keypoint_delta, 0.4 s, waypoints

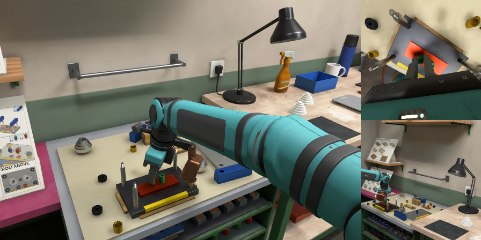R -63 526 650, -20 98 5, 27 0 96, 16. Camera 601, 2 45 89, 100 -4 0

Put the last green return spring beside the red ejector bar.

R501509500504500516495500485
